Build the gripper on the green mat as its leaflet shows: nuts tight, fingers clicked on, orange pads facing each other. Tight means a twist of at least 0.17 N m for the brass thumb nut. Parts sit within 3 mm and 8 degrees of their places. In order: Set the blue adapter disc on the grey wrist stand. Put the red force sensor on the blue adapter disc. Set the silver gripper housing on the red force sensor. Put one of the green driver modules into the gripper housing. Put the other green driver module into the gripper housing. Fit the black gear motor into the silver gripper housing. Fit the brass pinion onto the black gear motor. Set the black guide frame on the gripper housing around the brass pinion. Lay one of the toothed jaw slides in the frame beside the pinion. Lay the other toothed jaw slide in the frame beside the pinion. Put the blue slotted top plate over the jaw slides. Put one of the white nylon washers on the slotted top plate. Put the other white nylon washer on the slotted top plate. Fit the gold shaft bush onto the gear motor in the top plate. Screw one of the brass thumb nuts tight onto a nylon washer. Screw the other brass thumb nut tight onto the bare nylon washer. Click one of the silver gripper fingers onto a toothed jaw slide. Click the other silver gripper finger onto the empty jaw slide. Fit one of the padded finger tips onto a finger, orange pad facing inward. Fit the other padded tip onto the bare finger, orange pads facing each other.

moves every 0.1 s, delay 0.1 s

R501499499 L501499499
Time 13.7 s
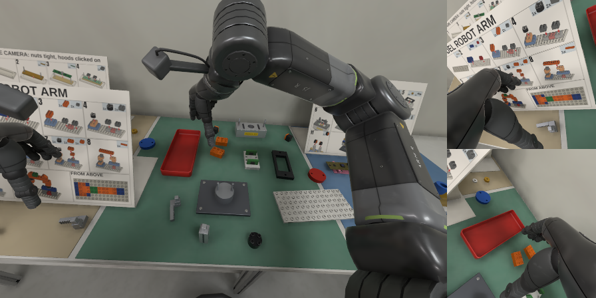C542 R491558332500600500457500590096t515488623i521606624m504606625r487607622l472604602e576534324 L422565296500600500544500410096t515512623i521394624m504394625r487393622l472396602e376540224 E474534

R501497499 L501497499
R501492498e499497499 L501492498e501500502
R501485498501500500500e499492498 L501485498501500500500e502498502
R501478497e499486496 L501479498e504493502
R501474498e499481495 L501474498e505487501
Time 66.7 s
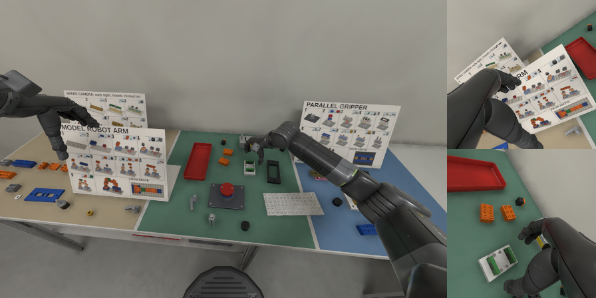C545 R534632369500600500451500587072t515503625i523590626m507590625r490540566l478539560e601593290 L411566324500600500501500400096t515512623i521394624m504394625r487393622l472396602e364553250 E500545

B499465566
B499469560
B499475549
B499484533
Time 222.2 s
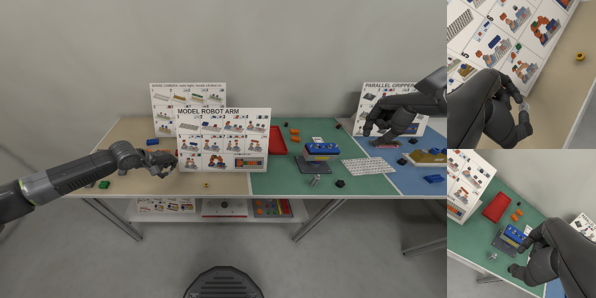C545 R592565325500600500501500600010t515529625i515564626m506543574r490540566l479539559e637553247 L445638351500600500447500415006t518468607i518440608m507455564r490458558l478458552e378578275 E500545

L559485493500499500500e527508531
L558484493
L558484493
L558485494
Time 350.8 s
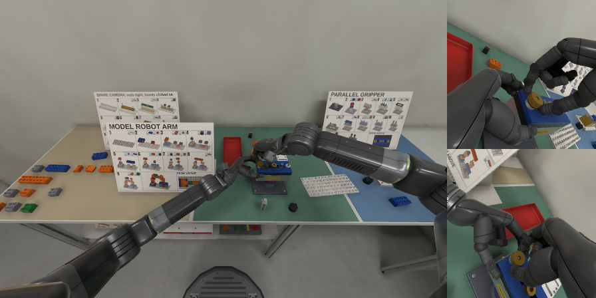C545 R536621350500600500444500583013t515527625i515565625m506543574r490540566l478539560e616571288 L536630351598521500500500400051t515487625i524421625m506421626r490457556l478458551e428622277 E500545

Rt500502500i500499500
Rt501518495i502486495m500500499r500500499l500500499
Rt503530489i505474489m500500497r500500497l501500497
Rt503524492i504479492
Rt503525491i503477491m500500497r500500497l501501497
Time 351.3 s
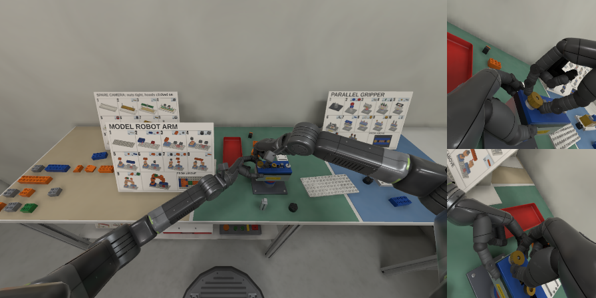C545 R536621351500600500444500583009t515530624i519563625m506543572r490540564l479539558e616571288 L536630350598521500500500400051t515487625i524421625m506421626r490457556l478458551e428622277 E500545

Rt504526490i500475489m500500497r500500497l501501497
Rt504523492i501478491m500500497
Rt504518495i499483494m500500497r500500497l500500498
Rt505522493i500479492m500500497r500500497l500500498
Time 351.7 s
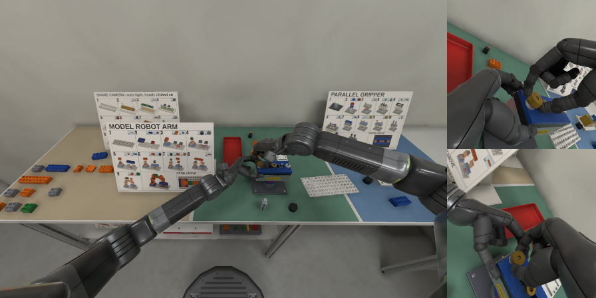C545 R536621350500600500444500583009t514530624i517563625m506543568r490540561l479540555e616571288 L536630351598521500500500400051t515487625i524421625m506421626r490457556l478458551e428622277 E500545

Rt505521493i502481493m500500497l500500498
Rt505519494i503484494m500500497r500501498l500501498
hold
Rm500501498r500501499l500501499
R498498499500503500500r500501499l500501499
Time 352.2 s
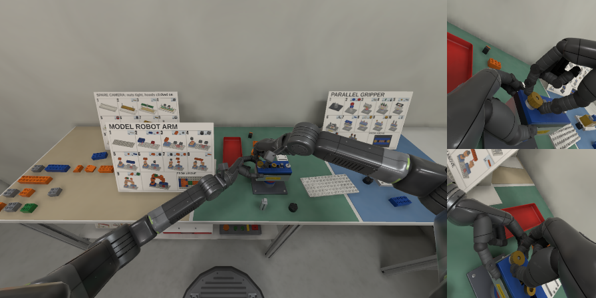C545 R536621350500600500444500583009t515529624i516563625m507543564r490540558l479541552e616571288 L536630350598521500500500400051t515487625i524421625m506421626r490457556l478458551e428622277 E500545

R498498499500507500500
R498498498500510500500t504523492i503479492m500501499r499501499
R498498499500511500500t504527490i504476490r499501499
R498498499500511500500i504475490
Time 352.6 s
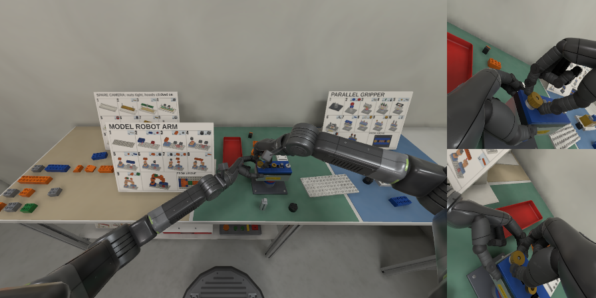C545 R536621350500600500450500587010t515529624i516563625m507545563r490541557l478542551e616571288 L536630350598521500500500400051t515487625i524421625m506421626r490457556l478458551e428622277 E500545

R499498499500512500500t505524492i503478492r500502499
R498498499500512500500t505526491i502477491
R499498499500512499500t507525491i503478492
R499499499501511499500t507526490i503477491
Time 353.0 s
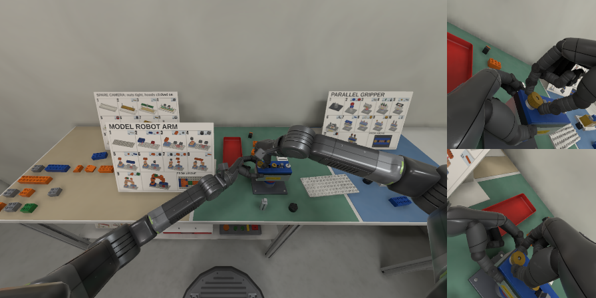C545 R536621350500600500465500594009t513529624i516562625m507545562r490543556l478542551e614572289 L536630350598521500500500400051t515487625i524421625m506421626r490457556l478458551e428622277 E500545

R499499499501511500500t508530488i503474488
R499499499500511500500t509534485i505470486
R499498499500512500500t510537483i506467484
R498498499500512500500t510540480i504464480e493499507
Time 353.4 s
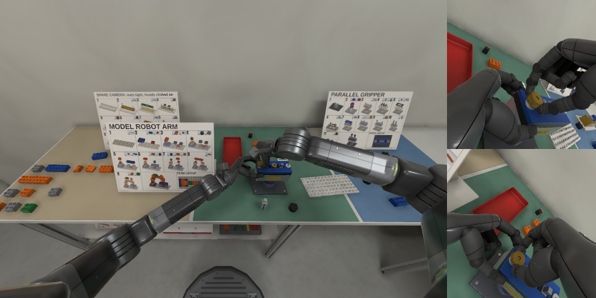C545 R536621351500600500479500598009t513530624i518562625m507545562r490543556l478542551e612574290 L536630351598521500500500400051t515487625i524421625m506421626r490457556l478458551e428622277 E500545

R498499499500512499500t511540480
R499498499500511499500t512540480i506465481
R499498499500511500500t513540480
R499498499500512500500
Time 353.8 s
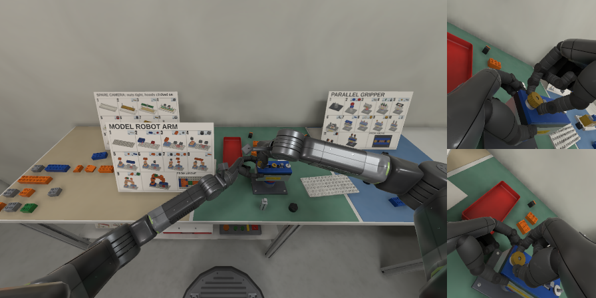C545 R536621350500600500495500600008t511530624i517562625m507545562r490543556l478542551e610574293 L536630350598521500500500400051t515487625i524421625m506421626r490457556l478458551e428622277 E500545

R499499499500512500500
R499499499500510499500
R498498499500507499500t513540479
R499498499500505500500
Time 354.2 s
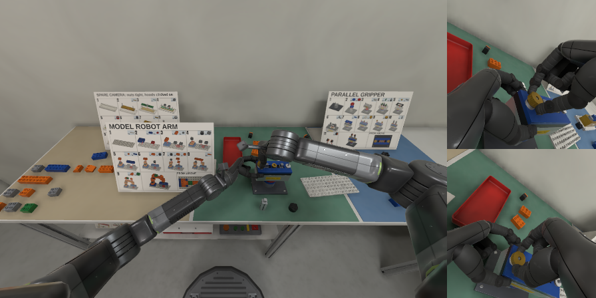C545 R536621350500600500510500600009t512530624i516562625m507545562r490543556l478542551e607575295 L536630350598521500500500400051t515487625i524421625m506421626r490457556l478458551e428622277 E500545

R499498499500504500500
R499498498500504500500
R498498499500504500500
R498499499500504500500
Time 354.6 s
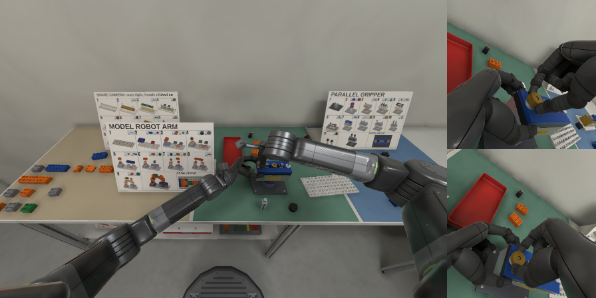C545 R536621350500600500516500599009t514530624i516562625m507545562r490543556l478542551e606576296 L536630350598521500500500400051t515487625i524421625m506421626r490457556l478458551e428622277 E500545

R498499499500504500500
R498498499500504500500
R498498499500504500500
R498498499500504499500
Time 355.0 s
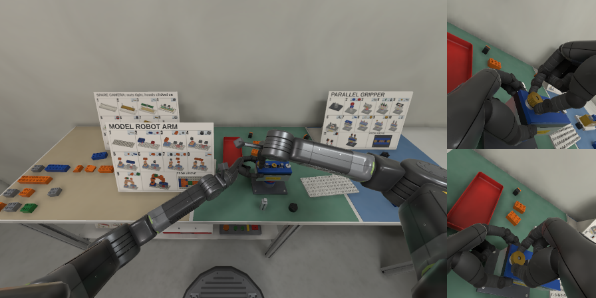C545 R536621350500600500521500598009t514530624i516562625m507545562r490543556l478542551e605576296 L536630351598521500500500400051t515487625i524421625m506421626r490457556l478458551e428622277 E500545

R498498499500505500500t512540480i507465482
R498498499500506500500
R498498499500508500500
R498498499500511500500
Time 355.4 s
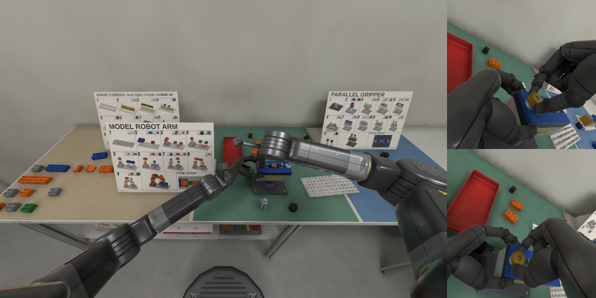C545 R536621350500600500526500596009t514530624i516562625m507545562r490543556l478542551e603577297 L536630350598521500500500400051t515487625i524421625m506421626r490457556l478458551e428622277 E500545

R498499499500512500500
R498498499500510500500
hold
hold
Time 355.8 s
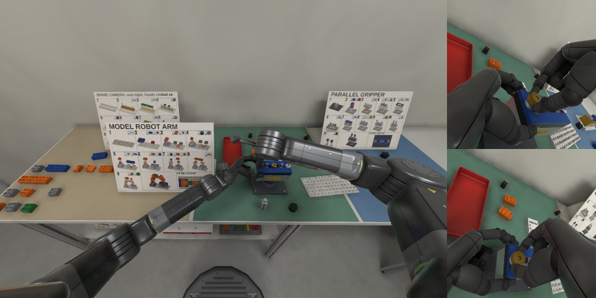C545 R536621350500600500539500592009t514530624i516562625m507545562r490543556l478542551e600578299 L536630350598521500500500400051t515487625i524421625m506421626r490457556l478458551e428622277 E500545

Rt513540479
hold
R498498499500500500500
R498498499500495500500
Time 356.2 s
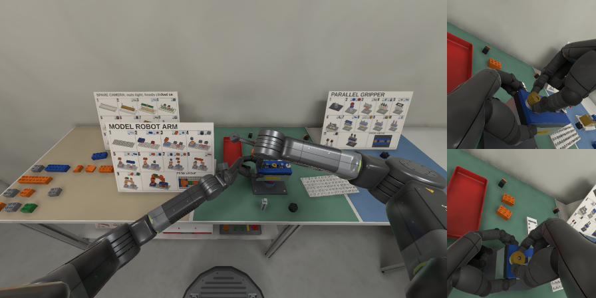C545 R536621350500600500541500591009t514530624i516562625m507545562r490543556l478542551e600578299 L536630350598521500500500400051t515487625i524421625m506421626r490457556l478458551e428622277 E500545

R498498499500490500500t510531487i505473488e509494496
R498498499501491500500t503511497i501490497
Rt499500500i500501500
Rt498499500i500501500
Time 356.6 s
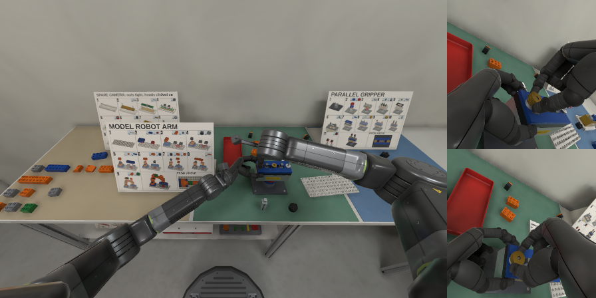C545 R536621350500600500532500595009t516530624i515563625m507545562r490543556l478542551e602577298 L536630351598521500500500400051t515487625i524421625m506421626r490457556l478458551e428622277 E500545

Rt499499500i500502500
Rt500499500i500502500
Rt501494499i500505500m500500502r500499501l500499501
Rt501494499i500506500m500499506r500499502
